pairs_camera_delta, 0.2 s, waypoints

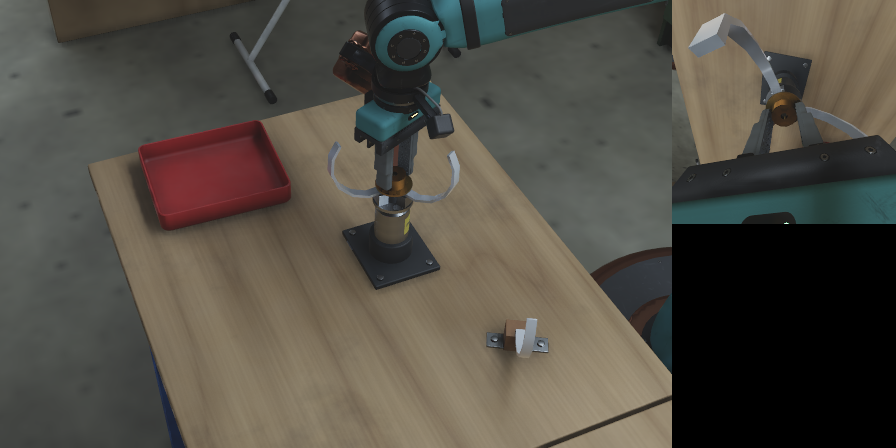R 78 -69 1263, 0 72 70, -70 50 -51, 31. Camera 988, 0 -71 -70

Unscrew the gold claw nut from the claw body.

position x=+0 y=+0 z=+0 rotation rx=+0.2 ry=-36.0 rz=-35.1 grip=-31
